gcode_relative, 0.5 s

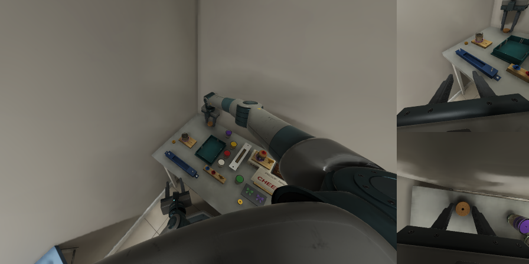R 766 -315 23, 7 -10 -99, -82 -58 0, 57. L 373 39 78, 81 0 -58, 0 -100 0, 60. Base. Camera 126 -22 815, 58 -18 -79, -29 -96 0

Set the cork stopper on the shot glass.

T1 G91 G1 X-0.6 Y0.1 Z1.0 A0.0 B0.2 C0.0 S34.5
